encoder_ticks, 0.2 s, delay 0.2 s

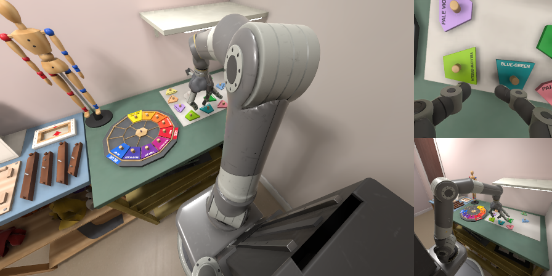R joints 54 9 37 103 -24 77 43, 528 -160 84, 10 2 -99, 16 -99 -1, 34, tips 0 -30 176, 30 124 157, 0 27 178, -30 122 159. Torso joints 514. Base. Camera 4 118 556, 52 -32 -79, -52 -85 0
2659,2149,2463,3219,1773,2920,2533,34,0,-30,176,30,124,157,0,27,178,-30,122,159,514,0,0,2048

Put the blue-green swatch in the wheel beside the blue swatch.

2670,2167,2417,3217,1794,2840,2651,34,0,-29,176,30,124,158,0,27,178,-30,126,156,514,0,0,2048
